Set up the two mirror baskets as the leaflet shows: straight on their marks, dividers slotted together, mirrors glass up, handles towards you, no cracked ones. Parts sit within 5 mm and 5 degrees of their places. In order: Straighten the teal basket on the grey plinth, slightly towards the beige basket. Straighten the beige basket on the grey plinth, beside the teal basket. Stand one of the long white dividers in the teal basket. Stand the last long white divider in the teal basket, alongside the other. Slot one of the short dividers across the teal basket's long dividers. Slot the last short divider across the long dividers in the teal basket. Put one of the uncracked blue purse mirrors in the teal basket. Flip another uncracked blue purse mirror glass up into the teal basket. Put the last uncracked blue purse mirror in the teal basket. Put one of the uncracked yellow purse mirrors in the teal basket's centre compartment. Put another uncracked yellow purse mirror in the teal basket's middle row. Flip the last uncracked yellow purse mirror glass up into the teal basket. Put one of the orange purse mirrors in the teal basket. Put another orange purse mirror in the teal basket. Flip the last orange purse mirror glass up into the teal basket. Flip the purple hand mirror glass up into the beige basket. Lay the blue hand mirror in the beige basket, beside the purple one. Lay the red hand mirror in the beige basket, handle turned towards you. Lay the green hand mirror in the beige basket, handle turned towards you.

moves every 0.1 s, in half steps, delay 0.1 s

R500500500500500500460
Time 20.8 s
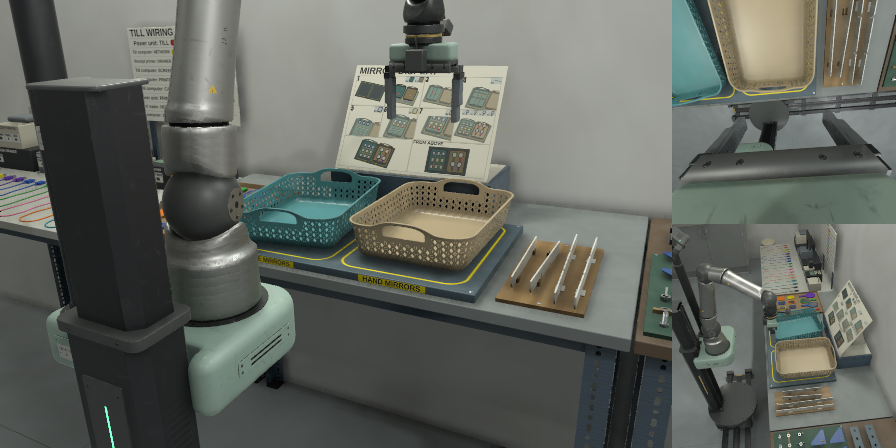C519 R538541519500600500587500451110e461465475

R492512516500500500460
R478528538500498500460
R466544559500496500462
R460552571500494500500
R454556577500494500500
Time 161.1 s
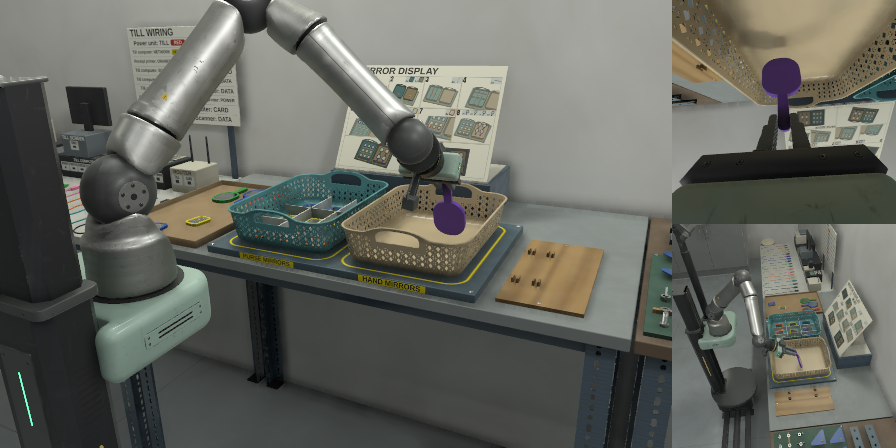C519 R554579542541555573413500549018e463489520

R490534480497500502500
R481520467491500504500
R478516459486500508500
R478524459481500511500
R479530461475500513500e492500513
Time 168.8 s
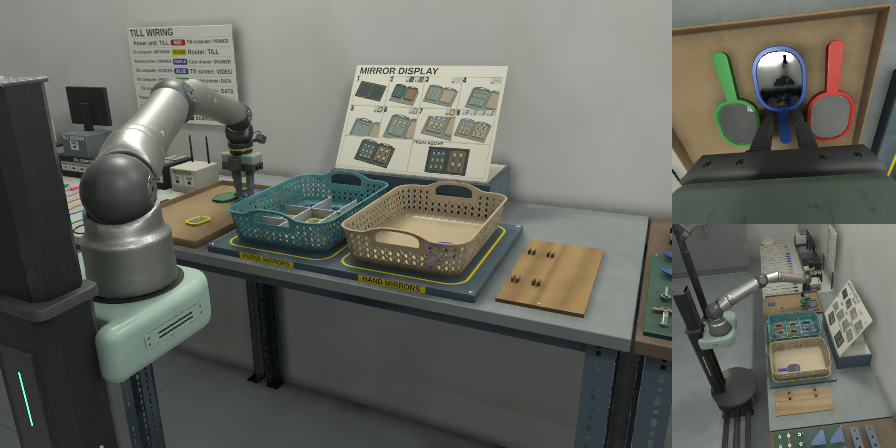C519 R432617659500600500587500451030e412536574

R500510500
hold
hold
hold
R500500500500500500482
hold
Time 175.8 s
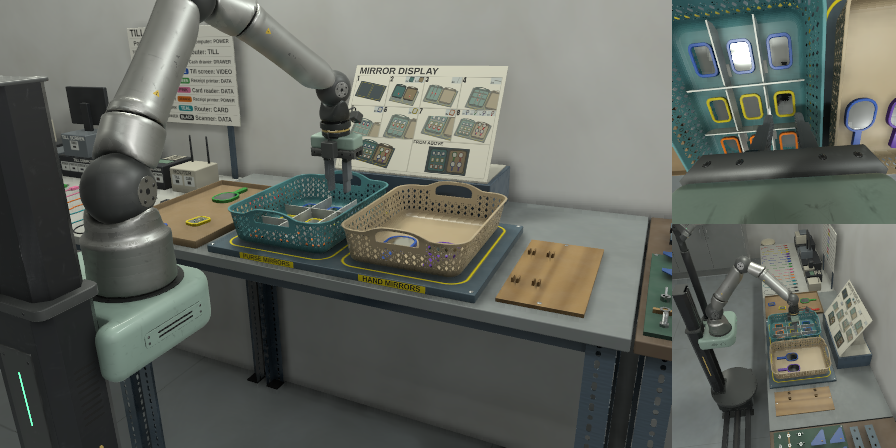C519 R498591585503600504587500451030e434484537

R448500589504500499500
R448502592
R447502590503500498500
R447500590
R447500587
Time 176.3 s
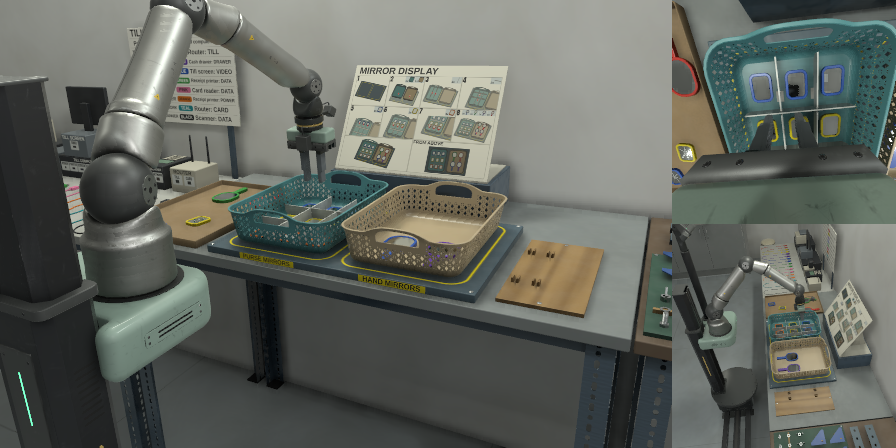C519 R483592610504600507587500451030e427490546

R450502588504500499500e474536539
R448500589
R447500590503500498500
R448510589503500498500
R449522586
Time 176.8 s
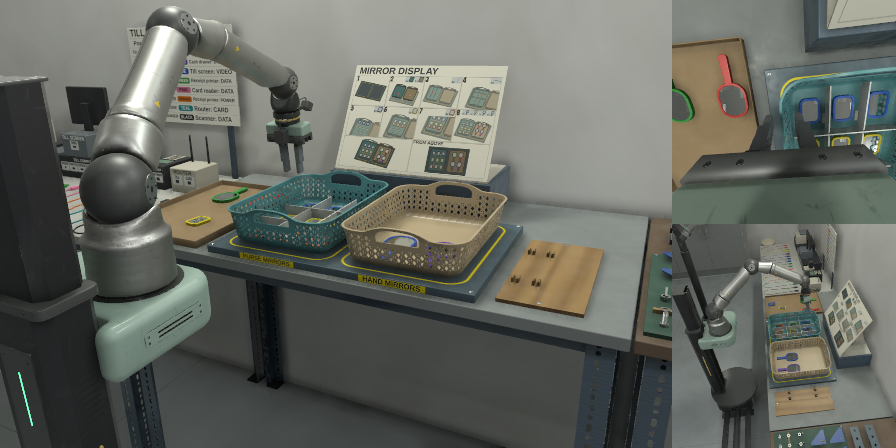C519 R467592637506599509587500450030e420504559

R452536584504500499500
R454548580
R457556573503500498500
R461562565
R474560546503500500500
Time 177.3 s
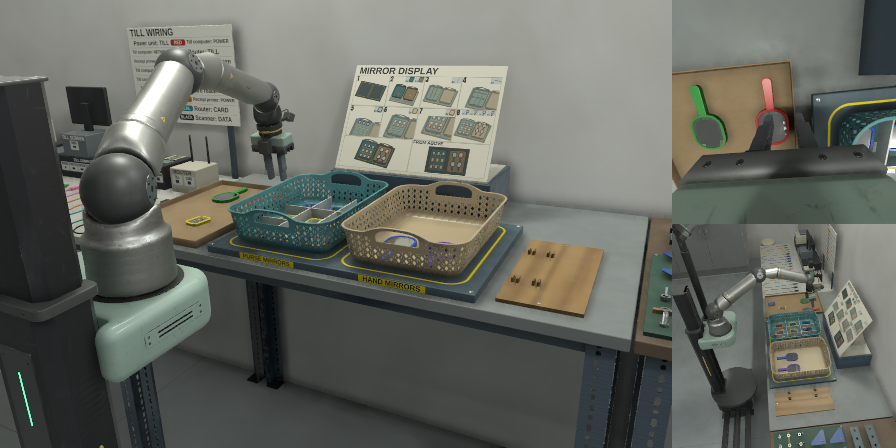C519 R454606658507599511587499450030e418525570

R488552524503500500500
R497528510
hold
R502500499
hold
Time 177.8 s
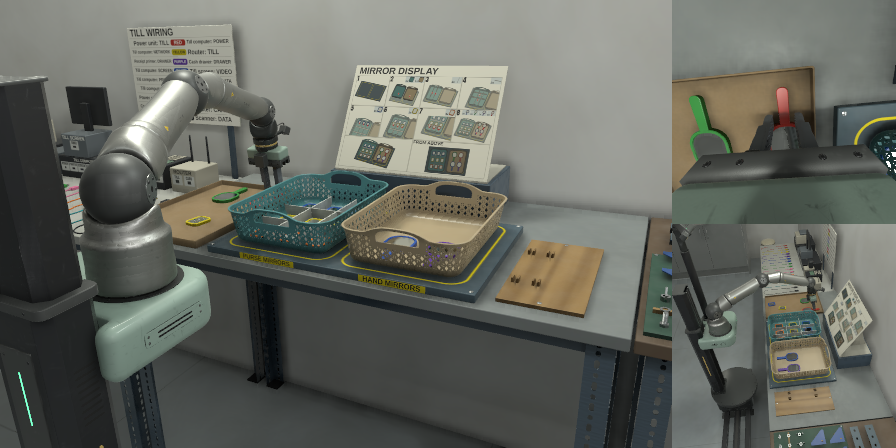C519 R453613662507599512587500450030e419532572

hold
hold
R500514500
R500526500500498500500
R500526500
R500518500
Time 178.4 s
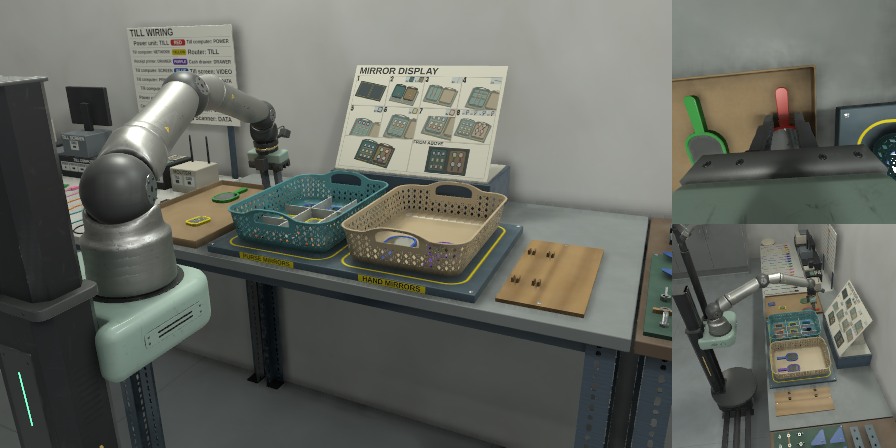C519 R453616662507599512587500451030e419533573

R500510500
hold
hold
hold
R500500500500500500482
hold
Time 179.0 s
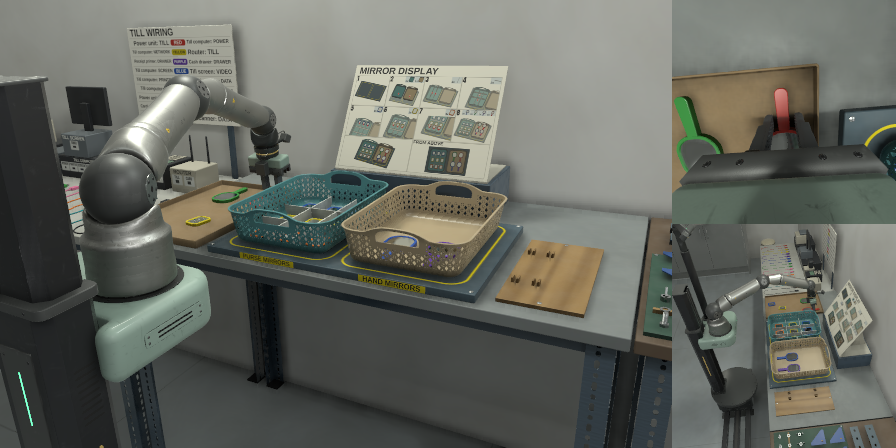C519 R453618661507599512587500451030e419534573

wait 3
R500500500500500500495
hold
hold
R503466498500502500500
R510432493500508500500
R527418473500522500500
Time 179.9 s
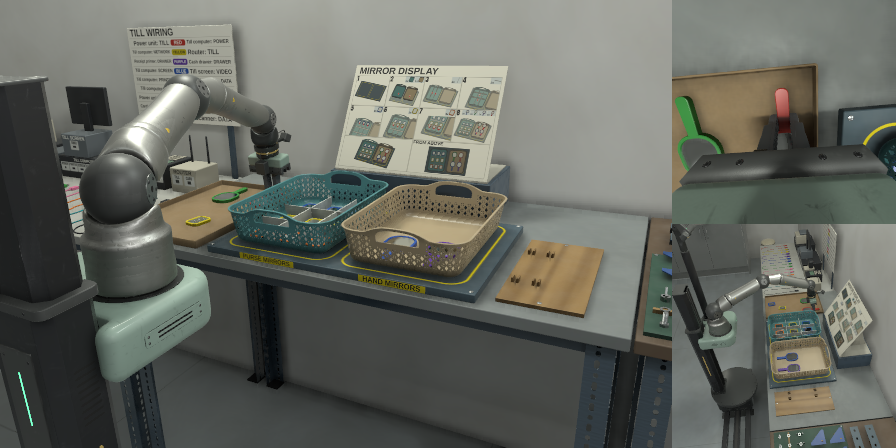C519 R453613661507599512586500450016e419530572

R549426455500538500500e491438477
R560426447500548500500
R562432443500550500500
R570446437497554500500
R574458432497560500500
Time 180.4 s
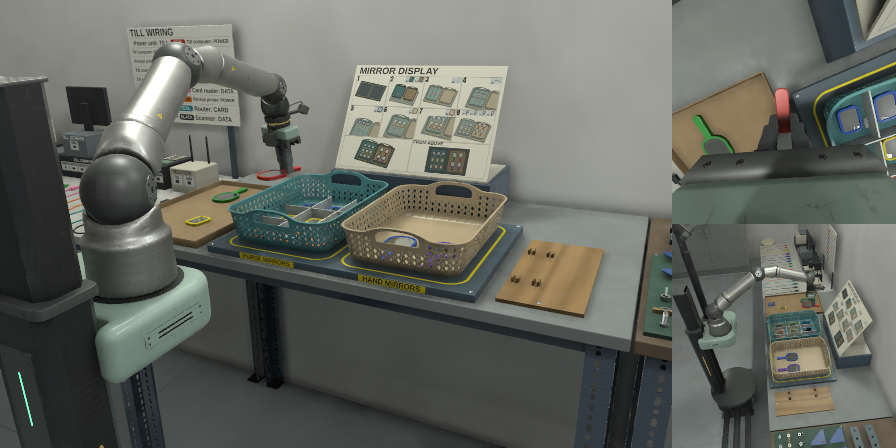C519 R466595650511599510564501423016e418516566

R577472429500562500500
R579482426500562500500
R581490424500564500500
R579496426500564500500
R579500426500564500500e524502500
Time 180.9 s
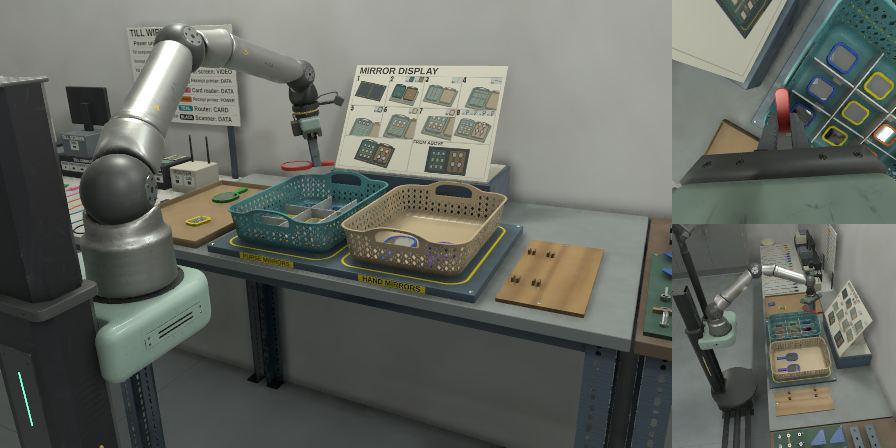C519 R490587627514599501502501400016e424508561

R581504427498564501500e527512503
R579506426498564501500
R579506426499564498500
R579504426499564498500
R578504427500564500500
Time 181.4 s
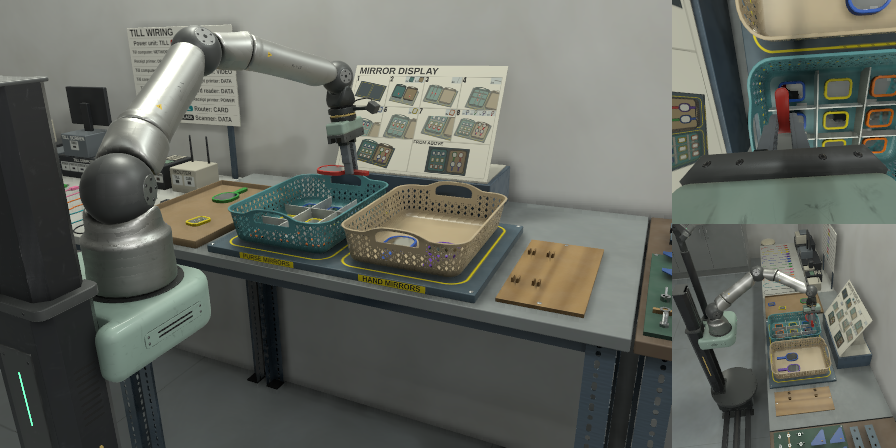C519 R512588606512599492443500418016e434511561

R579506426500564500500
R579506426500564500500
R578506427500564500500
R578508427500564500500
R576514428500564500500e569538483
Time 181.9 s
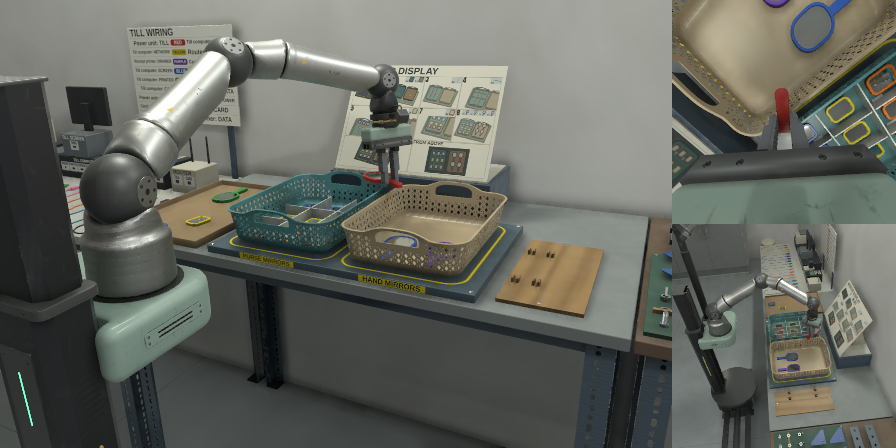C519 R532590588505599487408500461016e447516558

R575520429502562499500e572540480
R574528432502562499500e575542471
R574532432500560500500e579548463
R573540433500558500500
R564546439502554499500
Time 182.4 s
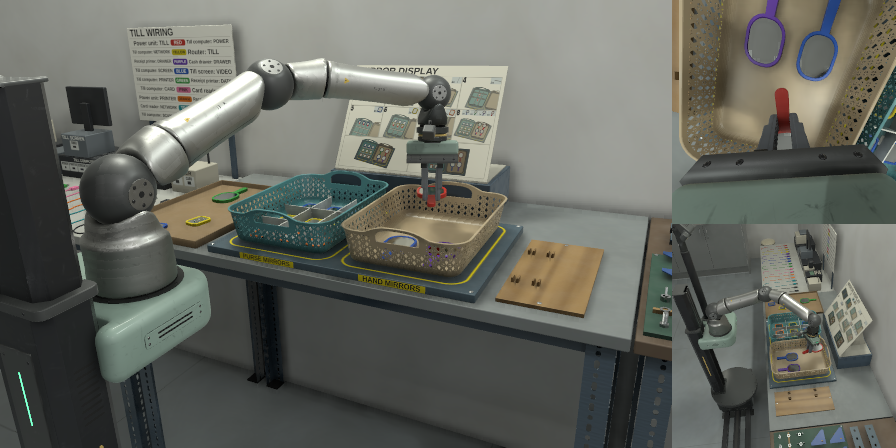C519 R555597566496599486404500527016e473531548

R542552460502536499500
R520552483500516500500
R505532496
R502510499
hold
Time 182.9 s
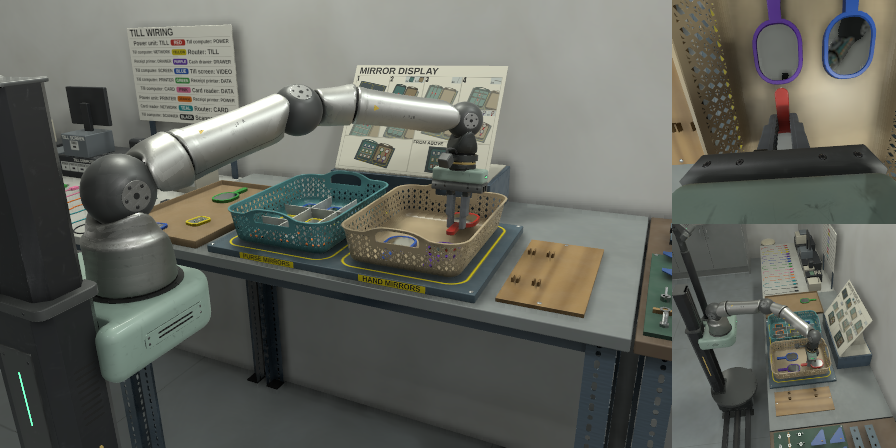C519 R563609559493599488412500548016e480538544

hold
R501512502500502500500
R501526502
R500528500
R500518500
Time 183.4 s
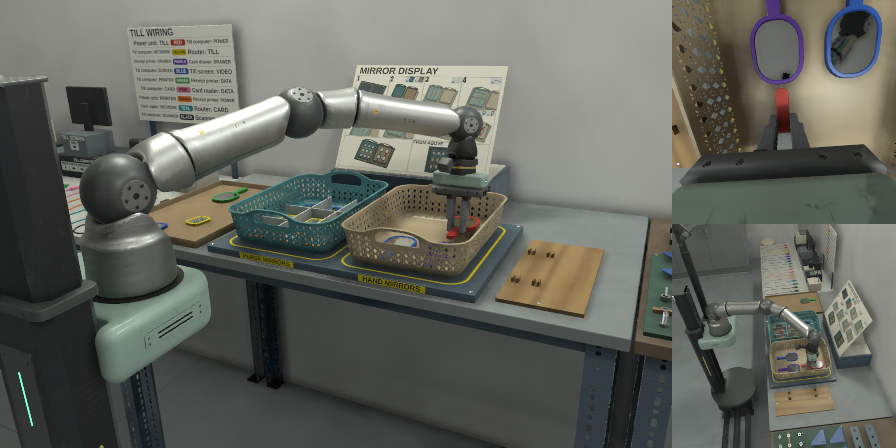C519 R563612559493599488413500549016e480540544

R500510500
R500504500500500500510
R500500500500500500508
R500500500
hold
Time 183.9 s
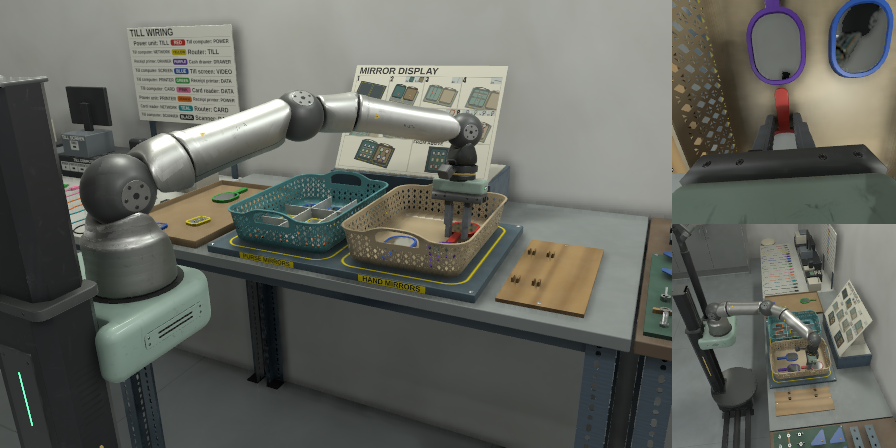C519 R563614559493599488413500549024e481541544

hold
hold
R498468501
R494438505500496500506
R472432523500482500500
R447446543498466501500e442456542
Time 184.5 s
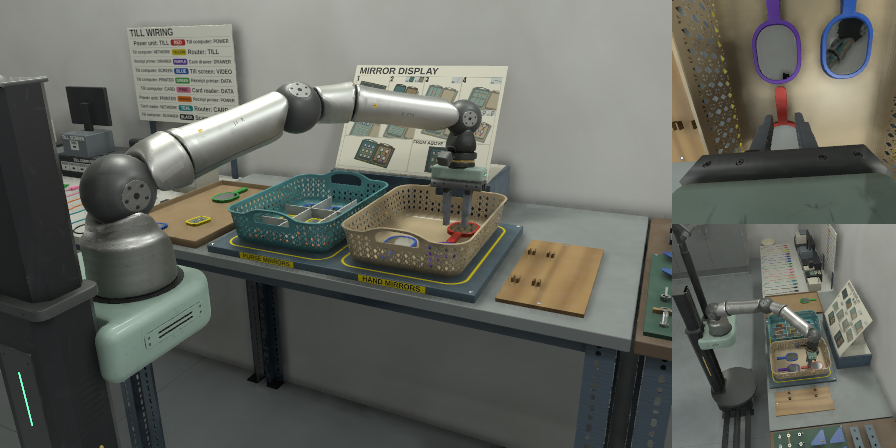C519 R561604561494599488410500544030e477534546

R430456557496456501500
R427464560496452501500
R427468563496452501500
R425472564496452501500
R424478565496450501500
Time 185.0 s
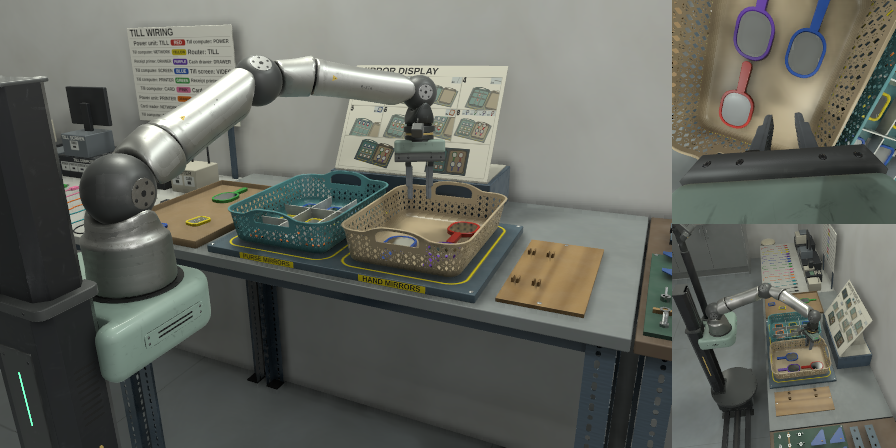C519 R543594576500599483400500504030e460525556

R424484562496450501500
R424488565497450500500e426478524
R423494568497450500500
R422498566496450498500
R424498565496450498500
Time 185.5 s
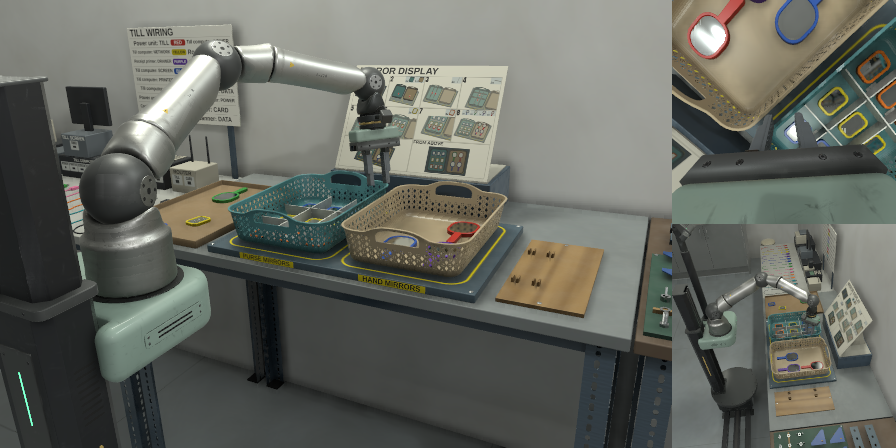C519 R521591594509598482410500457030e439517562

R423498568497450500500
R423500568497450500500
R423498568498450497500
R423498568498450497500e442496505
R423500568499450498500
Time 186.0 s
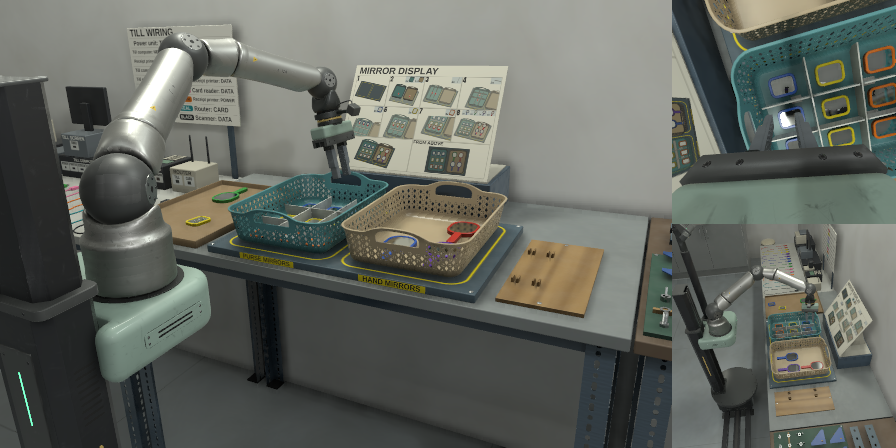C519 R499591613519597486441500419030e422513564

R423500568499450498500
R421498569499448496500
R423500571499448496500
R423502571500450497500
R421506569500450497500
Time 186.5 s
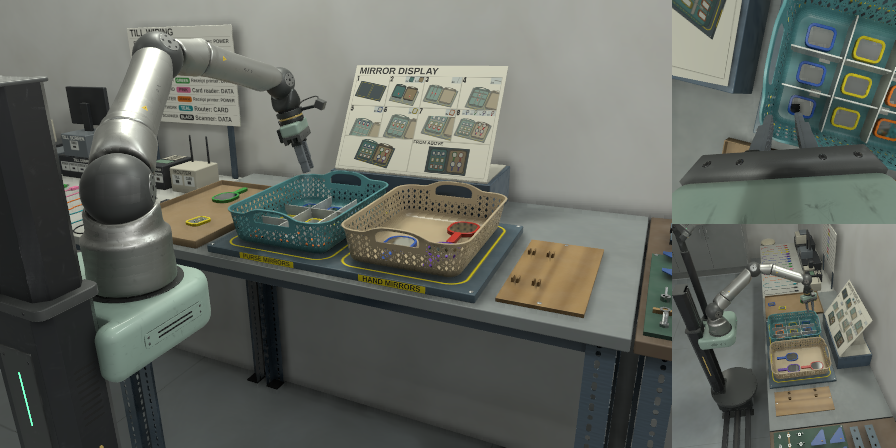C519 R478591632527596496487500401030e410512564

R421512569500450497500
R421518569500450497500
R423524568500450497500e475524510
R423528568502452496500
R423532568503452498500
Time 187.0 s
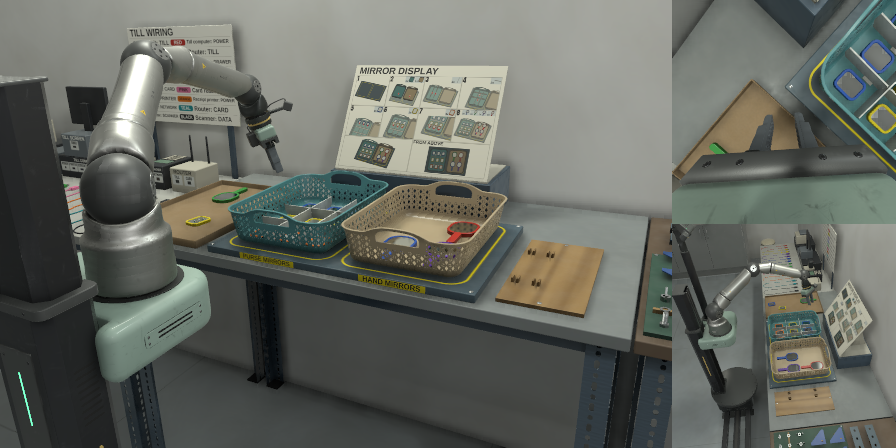C519 R454596654528595512539499408030e401518567

R422532566503452498500
R422530566503452498500
R422530566502452499500
R425530567503452498500
R427532563503454498500
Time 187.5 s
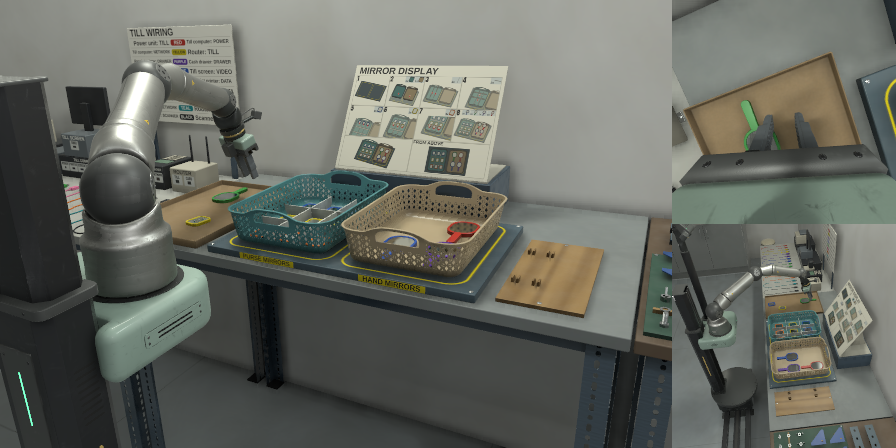C519 R432605672521594525577500436030e400529571

R447538546502466499500
R472540525503482500500
R490526510
R497508502501498502500
hold
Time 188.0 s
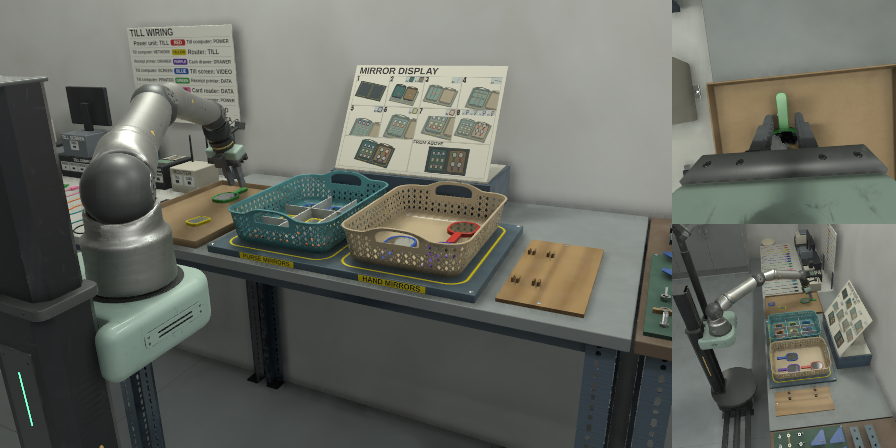C519 R424612679517594530587500450030e402538574

R500500500500500500500
hold
hold
R498514501
R497526502
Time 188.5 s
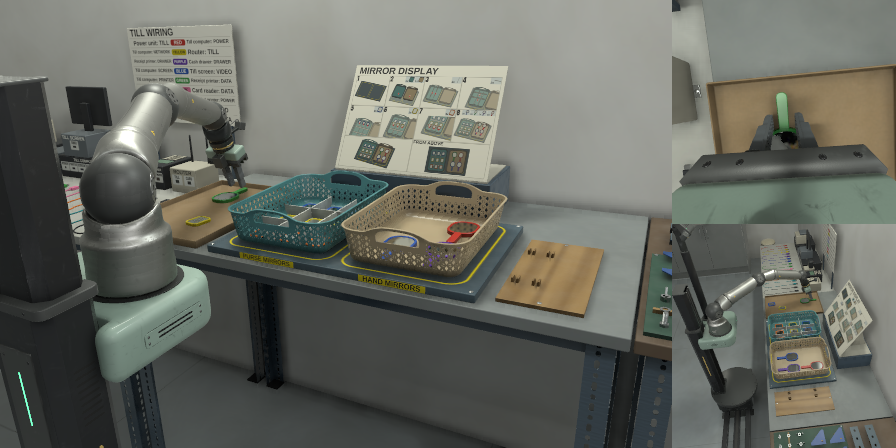C519 R424613679517594530587500450030e402538574

R498526501
R500518500500498500500
R500512500
hold
hold
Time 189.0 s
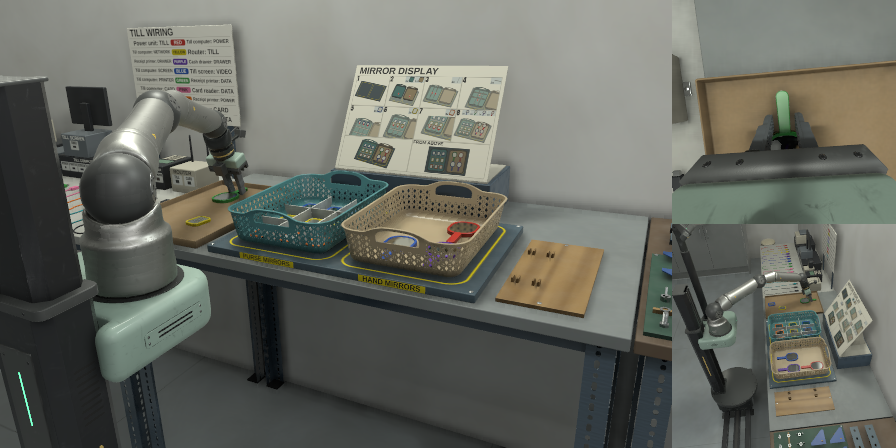C519 R423618679517594530587500451030e402542574

hold
R500500500500500500482
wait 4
R500500500500500500495
hold
hold
R503466498500504500500
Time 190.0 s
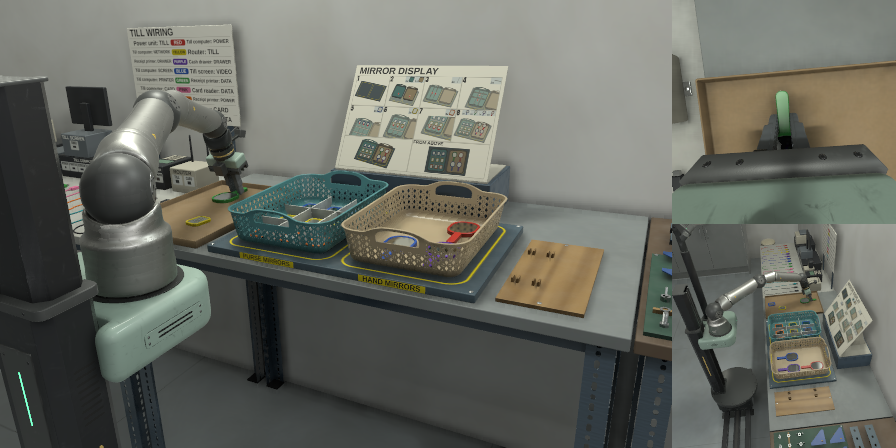C519 R423618679517594530587500451017e402542574

R512436489500510500500
R539436465500528500500
R565454443500546500500e478434479
R577460432500554500500e480442480
R577462429499556498500e487454482
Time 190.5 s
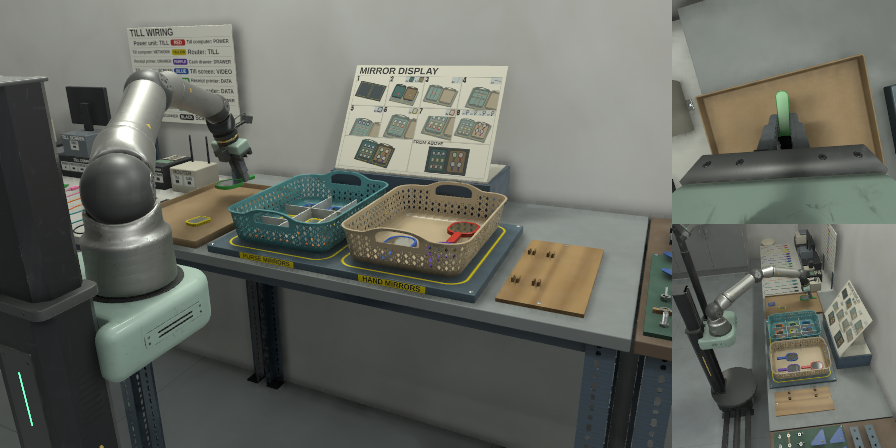C519 R432606672522594526575500434017e399529571

R582464429497558500500e494464485
R579462428498558501500
R579464428500558500500
R579466428499558498500
R579470428499558498500
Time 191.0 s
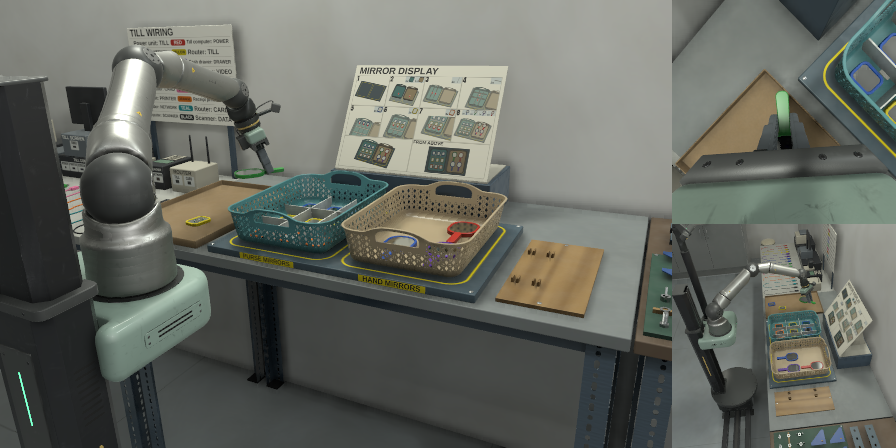C519 R454595652532594511529501404017e398517566

R579478428500558500500
R579488426498558501500
R579492426498560501500
R579496426500560500500e532510507
R579498426500560500500
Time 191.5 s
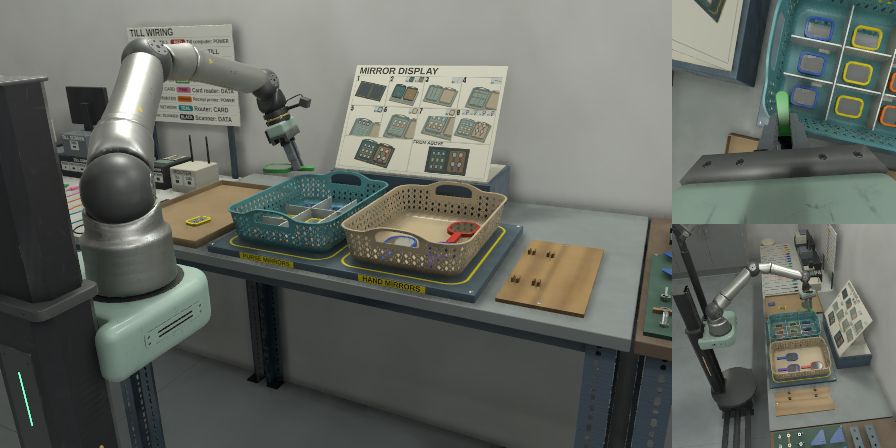C519 R476590632533594491473500404017e404515566

R578500427499560498500
R579502426499560498500
R575502426500560500500
R577500425500560500500
R576500428500558500500
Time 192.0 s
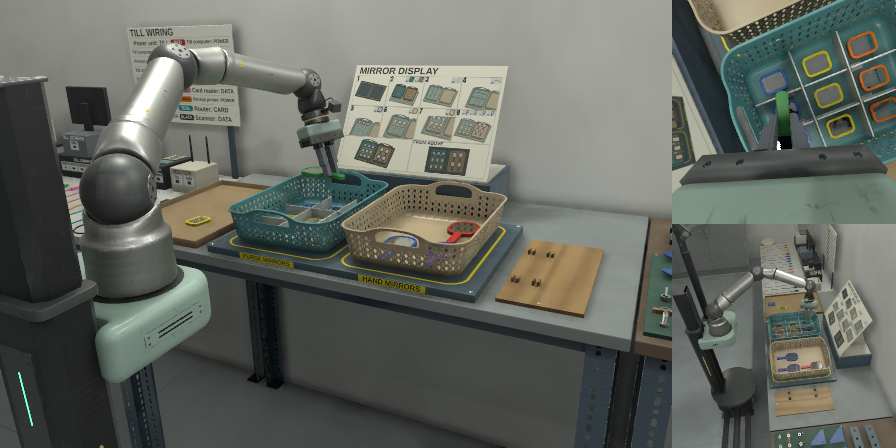C519 R500590609521594473420501440017e421519567

R576500428500558500500
R576498428500560500500e577524494
R575500429501560502500
R576502431501560502500
R576500431500560500500
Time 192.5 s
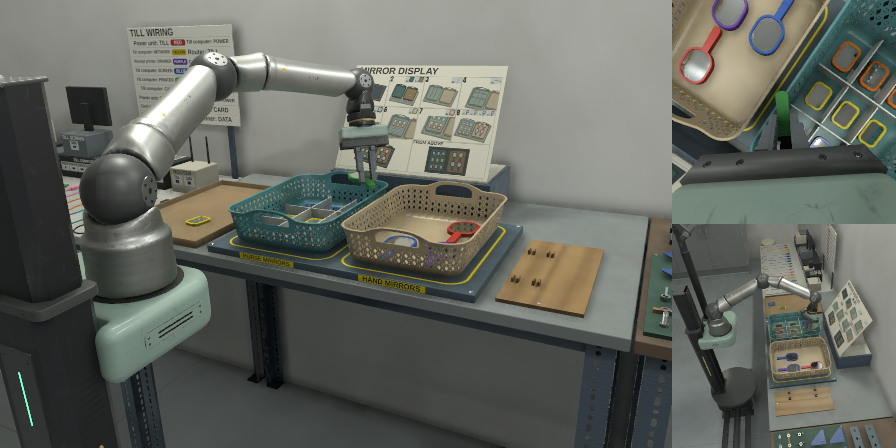C519 R519590590504594466401500488017e438523566

R574506432500558500500
R571518434500556500500
R560546447500546500500
R544572461500534500500
R524574478502520499500
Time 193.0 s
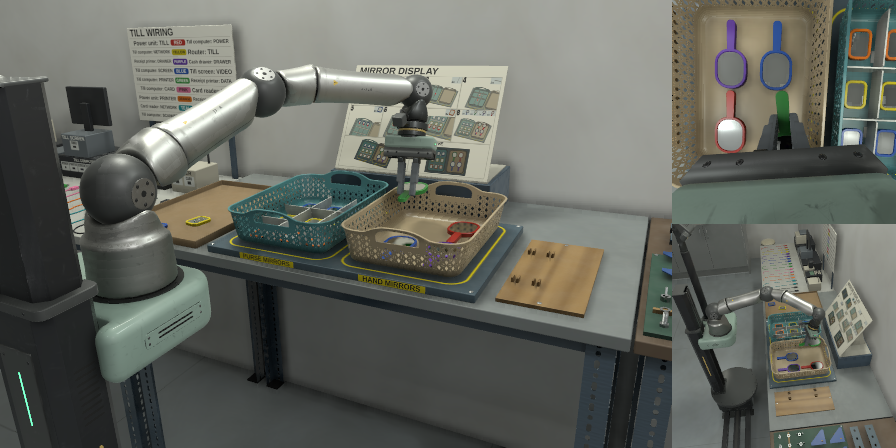C519 R539597571485594469410500543017e466535555

R511560492
R502534499
hold
R500498500500500500500
hold
